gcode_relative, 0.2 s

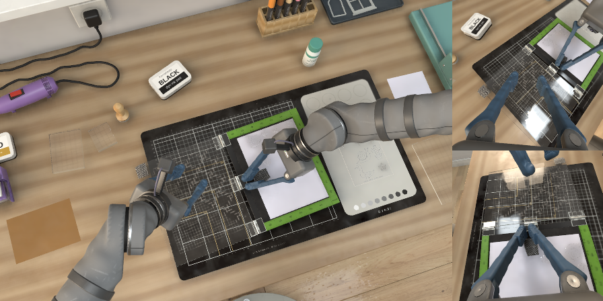R 481 -235 787, 15 63 -76, 97 -25 0, 4. L 556 -118 842, 20 -61 -77, -95 -31 0, 44. Camera 345 -25 1768, 22 -20 -95, -61 -79 3

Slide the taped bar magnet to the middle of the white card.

T1 G91 G1 X-3.0 Y-8.4 Z-0.1 A0.0 B0.0 C0.0 S6.9
T2 G91 G1 X0.0 Y-0.1 Z0.0
